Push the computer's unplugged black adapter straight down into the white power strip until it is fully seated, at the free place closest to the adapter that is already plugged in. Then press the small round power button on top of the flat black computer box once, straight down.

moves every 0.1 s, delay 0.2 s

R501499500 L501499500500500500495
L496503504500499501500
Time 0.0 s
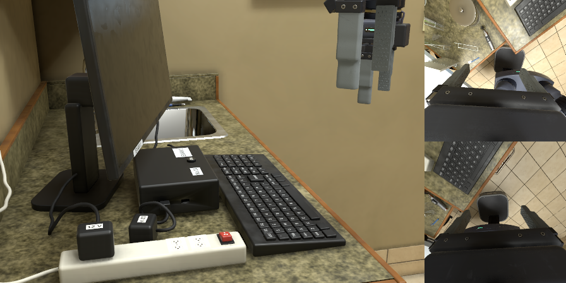C518 R575550462500600500555500584110e653486463 L546527384500600500555500584110e600484330

L488509510501497502486
L479517517501495504500
L470523524502493506477
L465527528502492507500
L463528529503492508491
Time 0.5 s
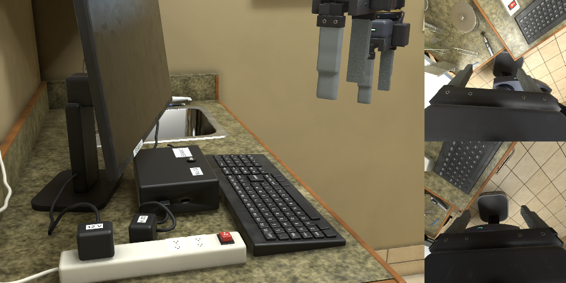C518 R575550462500600500555500584110e653486463 L539532389496600501551501586090e597484333

L463528529503492508500
L463527529503492508494
L463527529503492507500
L462528530503492508500
L462528530503491508500
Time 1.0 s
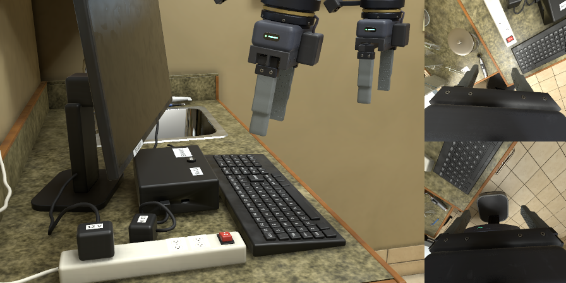C518 R575550462500600500555500584110e653486463 L520547405483599504537503593072e586486345

L462528530502491508500
L463527529502492508500
L463527529503492508500
L462527529503492508500
L461528529503492508500
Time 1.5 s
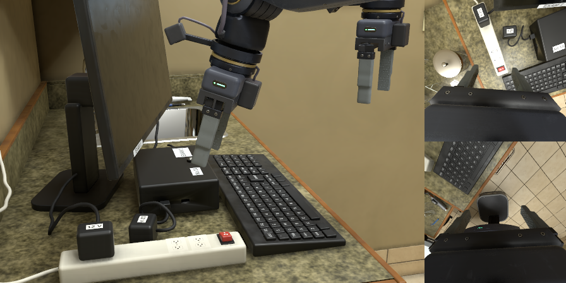C518 R575550462500600500555500584110e653486463 L500563420471596504522503597072e573492362

L464529528503492508500
L467531524503493507500
L475529517502495505500
L484525508
L492516503
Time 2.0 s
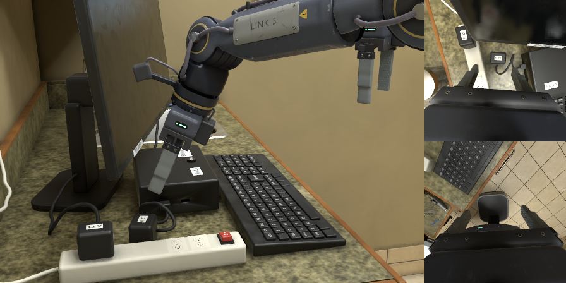C518 R575550462500600500555500584110e653486463 L483577433460592503510500600072e562505379

hold
L501500500
hold
hold
hold
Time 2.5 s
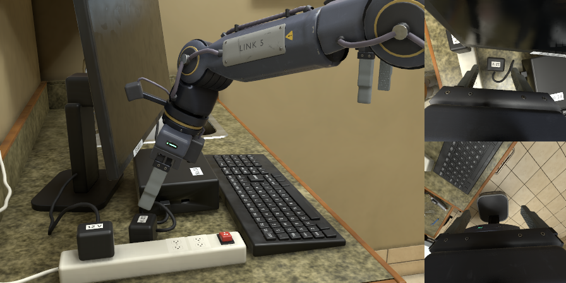C518 R575550462500600500555500584110e653486463 L478584436458591503507500600072e559510383

hold
L502499500
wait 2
L500500499500500500487
L495505500
L489511501
L488516501500499500500
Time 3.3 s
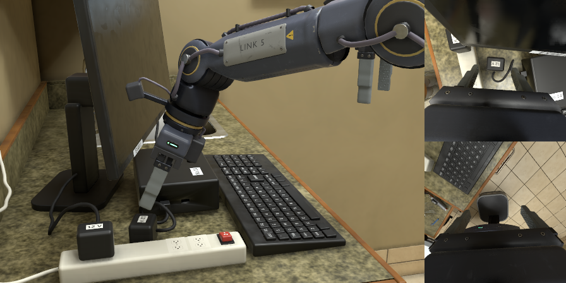C518 R575550462500600500555500584110e653486463 L478584436458591503507500600072e559510383

L491519500
L496520500
L499520500500500501500
L502520500
L503518500
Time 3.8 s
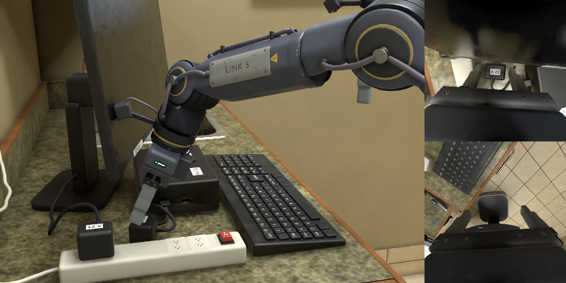C518 R575550462500600500555500584110e653486463 L473593437458591503507500600059e555517386

L503512499
hold
hold
L501503499499500500460
L501502499499500500460
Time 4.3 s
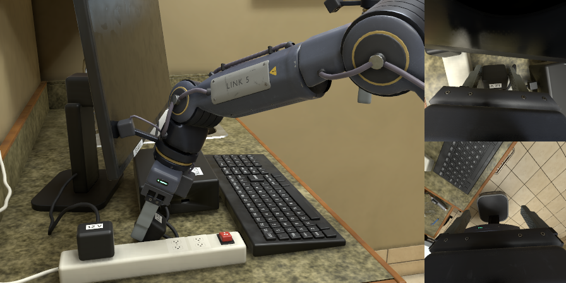C518 R575550462500600500555500584110e653486463 L473599437457590503507499600059e554518387

L501502499499500499460
L501502499499500499460
L501502499499500500490
L501502499500500500490
L501502499500500500490
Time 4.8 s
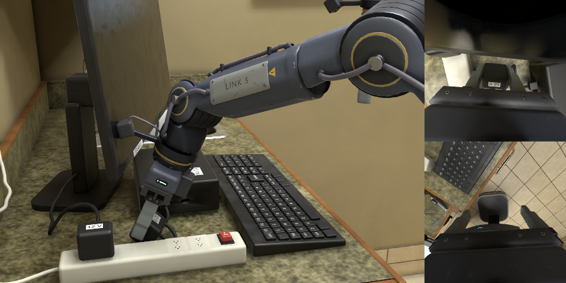C518 R575550462500600500555500584110e653486463 L473599437458591503507500600051e554519387

hold
hold
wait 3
L503494499
L504485498
L506476494500497500500
